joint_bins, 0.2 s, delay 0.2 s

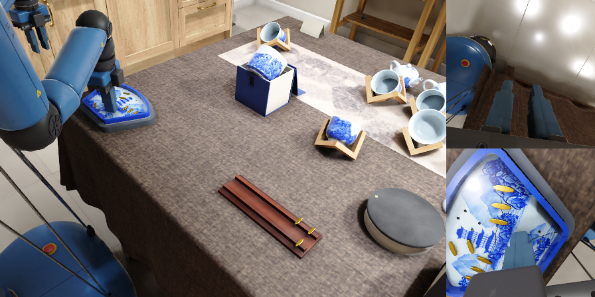R joints -41 3 100 0 -103 96, 358 30 814, 0 0 -100, -82 -58 0, 0. L joints 36 -6 117 0 -111 -114, 330 399 857, 0 0 -100, 98 21 0, 22. Torso joints 699. Base. Camera 22 -744 1383, 53 53 -66, 73 -68 4

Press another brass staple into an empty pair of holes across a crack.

128 131 136 128 116 128 0 128 129 127 128 128 128 60 128 128 128 128
